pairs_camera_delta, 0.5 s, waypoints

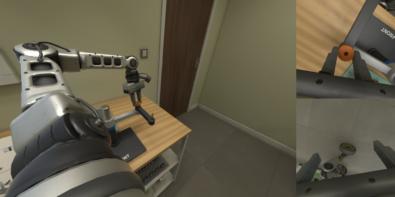R 336 667 -153, 0 87 50, -42 45 -79, 110. L -61 23 545, 11 90 42, -61 39 -69, 30. Base. Head 55 30. Camera 1294, 0 -87 -50

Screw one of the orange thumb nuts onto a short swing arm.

R: position x=+0 y=-1 z=+0 rotation rx=-0.1 ry=-0.1 rz=+0.1 | L: position x=+0 y=-1 z=-3 rotation rx=+0.2 ry=+0.7 rz=+0.3 grip=-30 | base forward=+0 left=+0 turn_left=+0.0
